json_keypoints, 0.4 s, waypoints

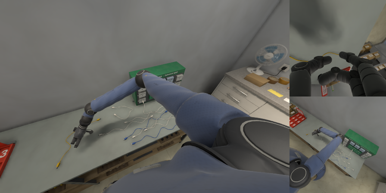R 589 379 98, -18 64 -74, -93 14 35, 0, tips 0 -28 170, 15 13 178, -15 -25 119. Base. Head -24 47. Camera 132 -34 926, 62 -27 -73, -40 -92 0
{"arm": {"points": [611.6, 302.0, 186.9, 598.7, 378.0, 94.4, 580.2, 380.8, 101.4], "thumb": [0.0, -28.5, 169.9], "index": [15.2, 13.0, 178.1], "middle": [-15.2, -25.4, 119.2]}, "base": [0.0, 0.0, 0.000], "head": [-0.412, 0.819]}

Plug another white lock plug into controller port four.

{"arm": {"points": [645.9, 166.9, 193.3, 665.5, 241.7, 101.0, 649.5, 252.1, 108.3], "thumb": [0.0, -28.4, 169.9], "index": [15.2, 13.1, 178.4], "middle": [-15.2, -25.4, 119.4]}, "base": [0.0, -0.1, 0.000]}
